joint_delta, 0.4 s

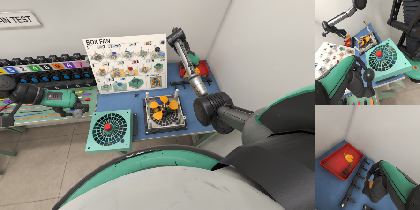R joints 36 3 -4 68 -31 -107 93, 534 -321 926, 2 4 -100, -16 -99 -4, 0, tips 18 34 106, 19 54 108, 6 44 63, -11 42 56, -22 41 51. L joints 86 73 -110 104 122 -51 -77, 380 244 956, 0 -1 -100, -2 100 -1, 23, tips 16 -21 107, 16 -72 108, 6 -45 63, -10 -43 56, -22 -41 51. Torso joints 379. Base. Head -15 59. Camera 74 -18 1421, 48 -13 -86, -26 -97 1

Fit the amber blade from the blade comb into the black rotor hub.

R496498498509498495500500t501503498i500495497m500500500r500500500l501500501 L499506500502502499494485t500494498i501508497m500500500r500500500l500500500 B492512468
